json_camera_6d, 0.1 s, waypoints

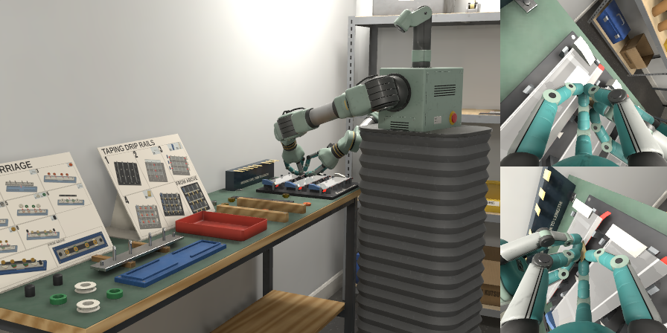R 242 23 2765, -71 52 48, 52 84 -15, 9, tips 0 -14 146, 8 6 145, -11 6 146. L 207 23 2786, 29 70 65, 57 -67 47, 0, tips 0 8 146, 7 -4 147, -6 -3 145. Base. Camera 505, 0 -99 -16
{"right": {"position": [0.242, 0.023, 2.765], "rotation": [0.479, -0.140, 0.867, 0.521, 0.840, -0.152], "gripper": 0.009, "thumb": [0.000, -0.014, 0.146], "index": [0.008, 0.006, 0.145], "middle": [-0.011, 0.006, 0.146]}, "left": {"position": [0.207, 0.023, 2.786], "rotation": [-0.769, -0.233, 0.596, 0.570, -0.673, 0.472], "gripper": 0.000, "thumb": [0.000, 0.008, 0.146], "index": [0.007, -0.004, 0.147], "middle": [-0.006, -0.003, 0.145]}, "base": [0.000, 0.000, 0.000]}

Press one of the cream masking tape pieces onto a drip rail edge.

{"right": {"position": [0.245, 0.019, 2.764], "rotation": [0.473, -0.139, 0.870, 0.515, 0.845, -0.145], "gripper": 0.022, "thumb": [0.000, -0.018, 0.146], "index": [0.018, 0.011, 0.147], "middle": [-0.016, 0.009, 0.146]}, "left": {"position": [0.208, 0.026, 2.786], "rotation": [-0.766, -0.238, 0.597, 0.575, -0.671, 0.469], "gripper": 0.000, "thumb": [0.000, 0.004, 0.145], "index": [0.001, -0.002, 0.144], "middle": [-0.003, -0.002, 0.144]}, "base": [0.000, 0.000, 0.000]}
